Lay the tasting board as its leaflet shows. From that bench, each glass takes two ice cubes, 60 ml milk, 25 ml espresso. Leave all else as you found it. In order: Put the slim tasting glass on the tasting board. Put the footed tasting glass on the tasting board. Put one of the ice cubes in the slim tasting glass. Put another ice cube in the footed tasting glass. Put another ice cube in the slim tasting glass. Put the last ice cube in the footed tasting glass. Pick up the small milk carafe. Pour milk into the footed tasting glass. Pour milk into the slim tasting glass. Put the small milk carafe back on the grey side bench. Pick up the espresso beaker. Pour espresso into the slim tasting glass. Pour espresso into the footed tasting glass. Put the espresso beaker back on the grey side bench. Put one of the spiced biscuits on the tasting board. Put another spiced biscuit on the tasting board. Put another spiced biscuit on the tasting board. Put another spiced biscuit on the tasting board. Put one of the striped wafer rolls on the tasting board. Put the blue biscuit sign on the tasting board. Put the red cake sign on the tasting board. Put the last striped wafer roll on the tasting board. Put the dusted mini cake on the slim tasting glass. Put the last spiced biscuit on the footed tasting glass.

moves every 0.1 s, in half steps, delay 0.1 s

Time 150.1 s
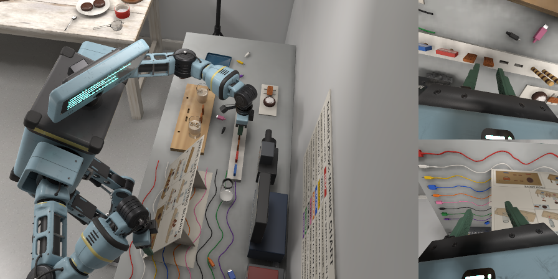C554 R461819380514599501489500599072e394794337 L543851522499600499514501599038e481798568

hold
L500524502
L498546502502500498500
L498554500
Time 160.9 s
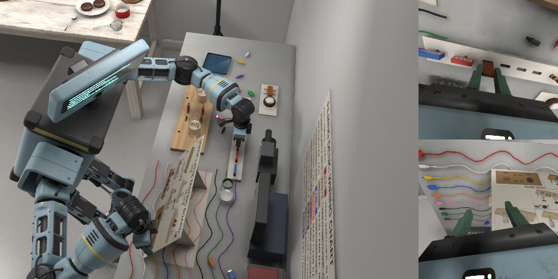C554 R461819380514599501489500599072e394794337 L541857510500600500514500599026e482801560

L459444560
L436450574
L418462576e455486606
L409474577e445488605
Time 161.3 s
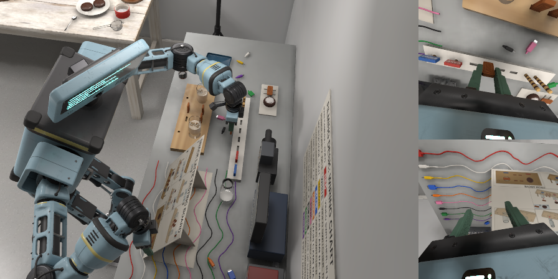C554 R461819380514599501489500599072e394794337 L531845524501600500514500599026e478797576

L404484574e437494598
L402494570e430494593
L398502568500502502500
L397510563
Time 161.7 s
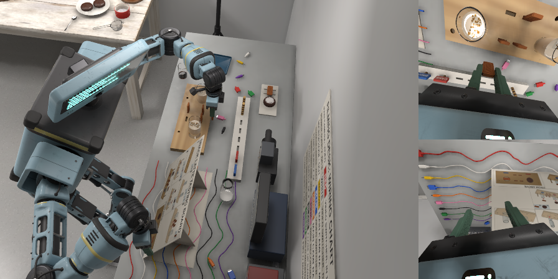C554 R461819380514599501489500599072e394794337 L510842540501600500514500599026e465795598

L396522555
L401536546
L419550526
L441558506
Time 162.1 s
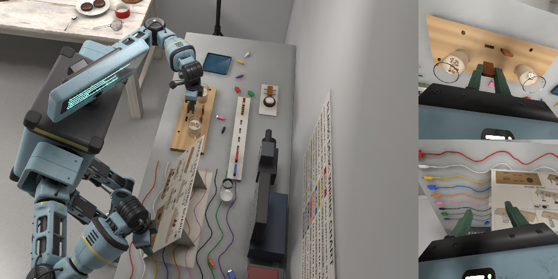C554 R460819380514599501489500599072e394794337 L489848551501600500515500599026e447795614

L468554497
L490540495
L500522498
L500508500
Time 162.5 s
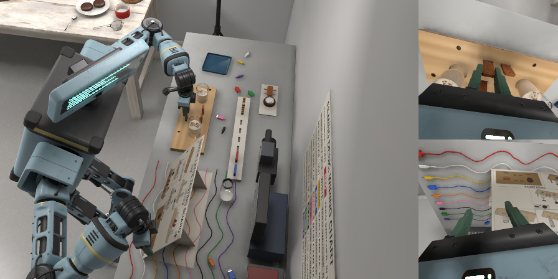C554 R461819380514599501489500599072e394794337 L483858551500600500515500599026e443797616

hold
hold
hold
L500500500
